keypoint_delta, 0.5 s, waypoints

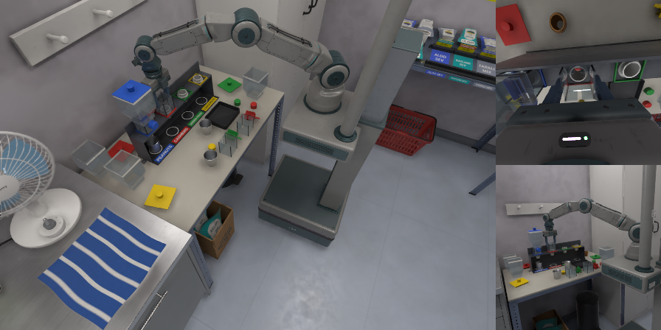R -351 750 895, 0 100 0, 47 0 89, 57. Base. Camera 940, 0 80 60, 100 0 0

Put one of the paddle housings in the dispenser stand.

R501501500494500487506500513
